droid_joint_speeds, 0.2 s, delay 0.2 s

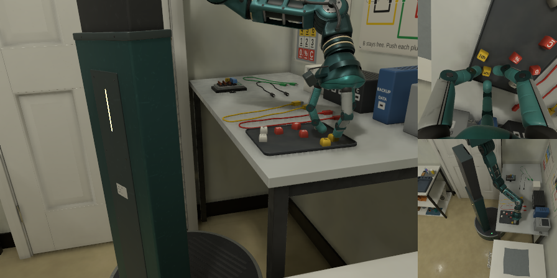R joints 73 13 66 -39 -64 -106, 138 -397 34, 0 1 -100, 69 72 0, 26, tips 0 -22 152, 18 11 153, -19 11 152. Torso joints 837. Base. Camera -521 -652 269, 67 65 -36, 68 -73 -4

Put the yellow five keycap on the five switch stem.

[0.00, 0.00, -0.03, -0.02, 0.03, 0.07, 0.99, 0.000, 0.019, 0.000, -0.018, -0.011, -0.004, 0.013, -0.013, 0.000, 0.000, 0.000, 0.000, 0.00]
